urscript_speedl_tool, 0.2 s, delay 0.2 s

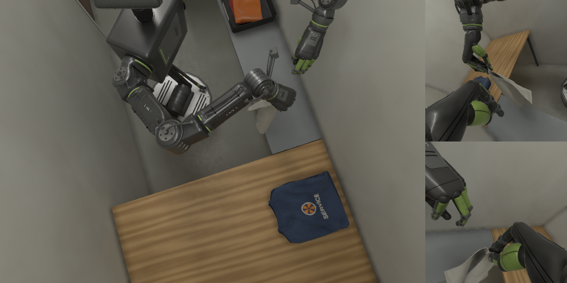R 250 804 273, 7 97 23, 95 0 -31, 0, tips 15 38 125, 22 50 126, 8 47 125, -13 47 122, -28 49 109. L 312 801 415, 1 100 1, 32 -1 95, 0, tips 11 -65 112, 20 -40 122, 4 -90 125, -12 -91 122, -27 -91 108. Base. Camera 1218, 0 99 13, 100 0 0

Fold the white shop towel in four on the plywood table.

speedl(in_tool([0.000, 0.000, 0.000, 0.00, 0.00, 0.00]), a=5) # right
rq_move(254) # right
set_thumb([0.000, 0.000, 0.000]) # right
set_index([0.000, 0.000, 0.000]) # right
set_middle([0.000, 0.000, 0.000]) # right
set_ring([0.000, 0.000, 0.000]) # right
set_little([0.000, 0.000, 0.000]) # right
speedl(in_tool([0.000, 0.000, 0.000, 0.00, 0.00, 0.00]), a=5) # left
rq_move(255) # left
set_thumb([0.000, 0.000, 0.000]) # left
set_index([0.000, 0.000, 0.000]) # left
set_middle([0.000, 0.000, 0.000]) # left
set_ring([0.000, 0.000, 0.000]) # left
set_little([0.000, 0.000, 0.000]) # left
set_base([0.000, 0.000, 0.00])
